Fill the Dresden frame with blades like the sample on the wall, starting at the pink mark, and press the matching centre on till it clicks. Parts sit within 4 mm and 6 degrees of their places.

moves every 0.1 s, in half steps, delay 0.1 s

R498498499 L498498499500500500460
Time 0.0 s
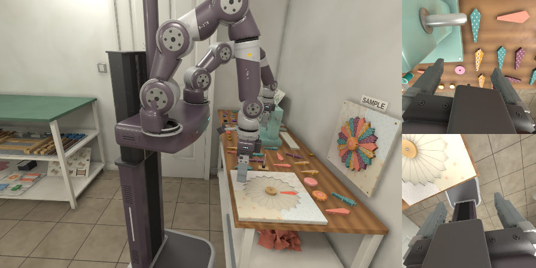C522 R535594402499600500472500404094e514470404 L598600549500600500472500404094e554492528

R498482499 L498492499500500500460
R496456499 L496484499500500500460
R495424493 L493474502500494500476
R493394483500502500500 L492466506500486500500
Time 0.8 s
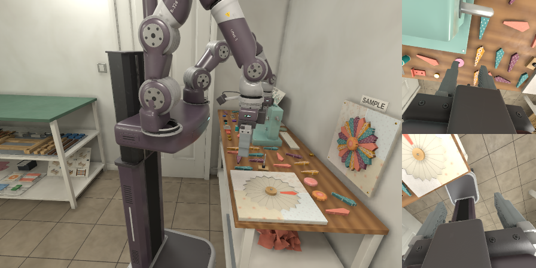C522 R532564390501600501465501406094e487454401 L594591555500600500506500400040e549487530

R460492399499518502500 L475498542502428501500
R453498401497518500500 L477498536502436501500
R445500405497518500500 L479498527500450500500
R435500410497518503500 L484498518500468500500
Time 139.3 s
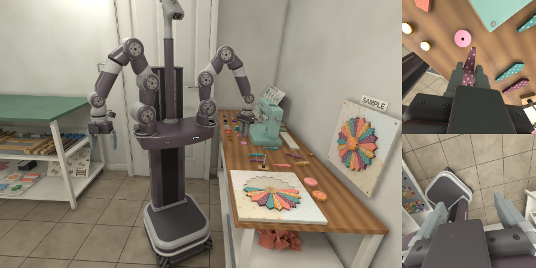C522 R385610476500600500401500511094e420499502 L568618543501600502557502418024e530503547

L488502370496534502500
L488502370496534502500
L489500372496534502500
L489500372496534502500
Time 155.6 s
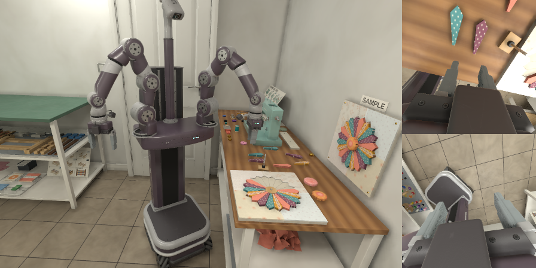C522 R385610476500600500401500511094e420499501 L570611515500600498514499401040e529503541

L510500630504458501500
L512500630504458501500
L511500628503458500500
L511500628503458500500
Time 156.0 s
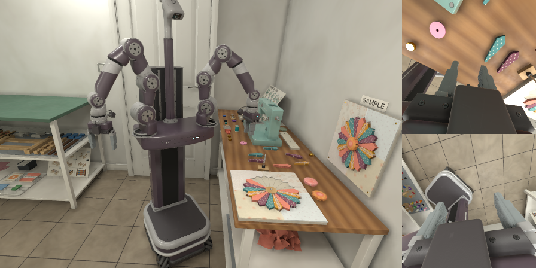C522 R385610476500600500401500511094e420499501 L573611546500600498548498412040e527502550

L511500628504458501500
L511500628504458501500
L512500630504458501500
L514500628506458500500
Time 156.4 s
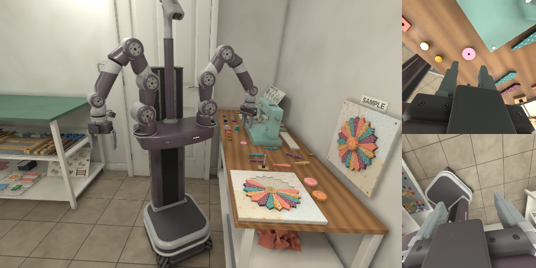C522 R385610476500600500401500511094e420499501 L576611571500600498570499429040e532503559

L510502617506462500500
L509502600504468501500
L505500571504478501500
L503498542503486500500
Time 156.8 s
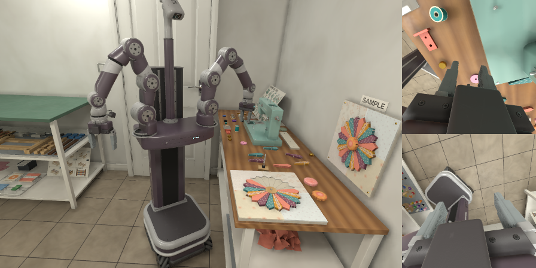C522 R385610476500600500401500511094e420499501 L578611596499600499587500450040e536506568

L501498520
hold
hold
hold
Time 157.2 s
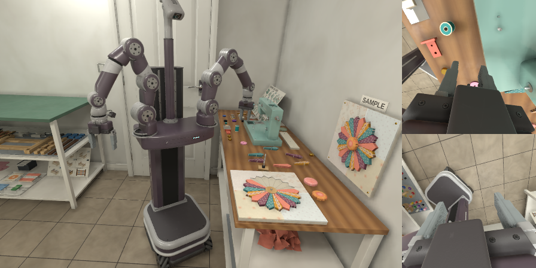C522 R385610476500600500401500511094e420499501 L579611598500600500588500453040e537506569

hold
hold
L498500496
hold
hold
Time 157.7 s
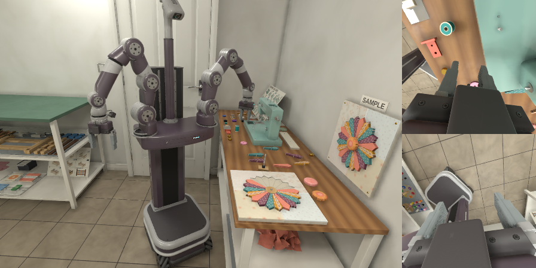C522 R385610476500600500401500511094e420499501 L578611598500600500588500453040e537506569

hold
B498502501
B492506503
B483512506
